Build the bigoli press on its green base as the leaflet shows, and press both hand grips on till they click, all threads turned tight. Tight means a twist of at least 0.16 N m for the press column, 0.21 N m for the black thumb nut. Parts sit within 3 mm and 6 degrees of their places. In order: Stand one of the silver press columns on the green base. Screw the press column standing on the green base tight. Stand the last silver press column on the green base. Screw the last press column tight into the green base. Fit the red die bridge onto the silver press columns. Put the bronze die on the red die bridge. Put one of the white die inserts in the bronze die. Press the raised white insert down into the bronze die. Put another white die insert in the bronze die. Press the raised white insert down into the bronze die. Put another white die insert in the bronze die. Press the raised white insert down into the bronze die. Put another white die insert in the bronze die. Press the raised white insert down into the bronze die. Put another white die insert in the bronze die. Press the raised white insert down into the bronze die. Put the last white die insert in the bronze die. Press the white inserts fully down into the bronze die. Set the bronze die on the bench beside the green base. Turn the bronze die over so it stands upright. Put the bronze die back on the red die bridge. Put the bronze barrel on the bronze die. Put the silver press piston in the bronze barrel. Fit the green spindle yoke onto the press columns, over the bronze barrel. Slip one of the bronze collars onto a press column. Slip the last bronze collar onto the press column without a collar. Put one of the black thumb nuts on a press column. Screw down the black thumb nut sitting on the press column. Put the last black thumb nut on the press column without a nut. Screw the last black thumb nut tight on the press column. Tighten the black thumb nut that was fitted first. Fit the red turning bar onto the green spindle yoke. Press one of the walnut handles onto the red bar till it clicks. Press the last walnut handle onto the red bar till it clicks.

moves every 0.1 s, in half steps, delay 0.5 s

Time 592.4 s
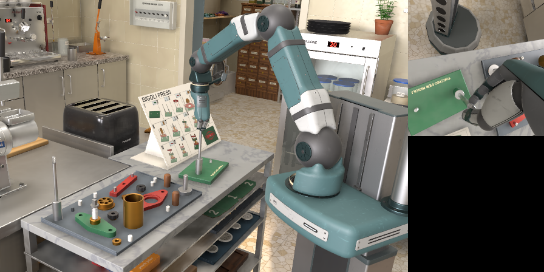C519 R504617610501580560500560420003t515533624i516559625m506544568e548521536

R497500514501616501500
R500500514500614500500
R504500513500616500500
R507500513501616501500
R510500510500616500500
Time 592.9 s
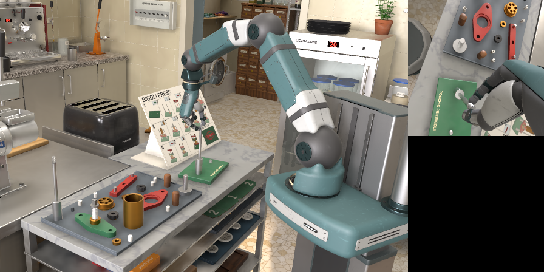C519 R503617610553580528430560462003t514533624i516559625m507544564e543527543

R511500509500614500500
R513500507500614500500t504515495
R514500503500614500500
R514500500500616500500
R514500498500616500500
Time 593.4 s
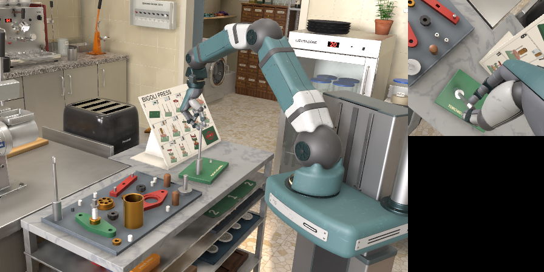C519 R503617611550580466434560545004t514533624i516558625m507545563e544531548

R513500493499614499500
R512500492497614500500
R510500490499614499500
R507500487499614499500
R503500486499616499500
